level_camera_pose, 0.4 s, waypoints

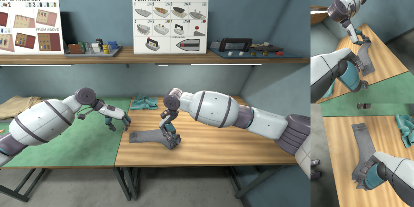R 102 562 408, 43 79 -43, -56 61 56, 0, tips 23 51 151, 31 70 154, 6 67 152. L -207 523 455, 3 100 1, -99 3 -15, 44, tips 21 -26 153, 30 -91 155, 6 -90 155. Base. Head 0 37. Camera 1402, 0 60 80, 100 0 0
R526640352543579457444561556000t500500500i500500500m500500500 L448631364503600501401503485044t500500500i500500500m500500500 B500500500 E500500

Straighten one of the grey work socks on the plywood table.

R522643356554564446454576545000t501517493i499486495m500498498 L448631364503600501401503485045
